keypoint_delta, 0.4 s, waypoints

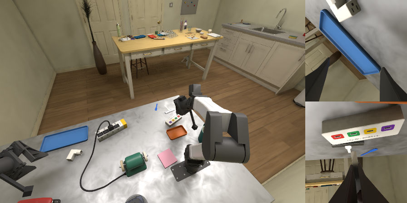R 159 567 523, -40 69 60, -80 5 -60, 8. L -489 547 216, 3 69 72, -68 54 -50, 75. Camera 652, 0 67 74, 100 0 0

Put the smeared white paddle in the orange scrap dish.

R461480480534551440554556435
